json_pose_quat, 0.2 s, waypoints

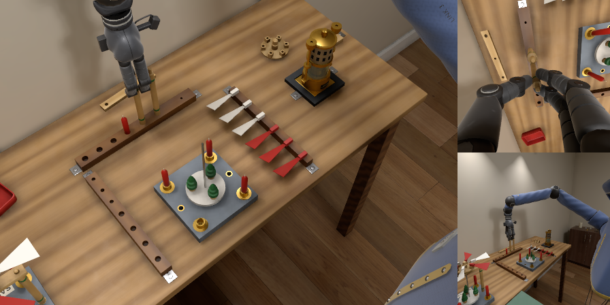R 880 23 1017, -6 2 -100, -92 39 6, 2, tips 0 -13 177, 15 12 179, -15 11 179. Base. Camera 192 506 1972, 35 -42 -84, -76 -64 0
{"arm": {"position": [0.880, 0.023, 1.017], "rotation": [0.018, 0.553, -0.832, -0.026], "gripper": 0.002, "thumb": [0.000, -0.013, 0.177], "index": [0.015, 0.012, 0.179], "middle": [-0.015, 0.011, 0.179]}, "base": [0.000, 0.000, 0.000]}

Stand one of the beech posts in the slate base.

{"arm": {"position": [0.881, 0.023, 1.020], "gripper": 0.000, "thumb": [0.000, -0.008, 0.175], "index": [0.015, 0.010, 0.177], "middle": [-0.015, 0.009, 0.177]}}
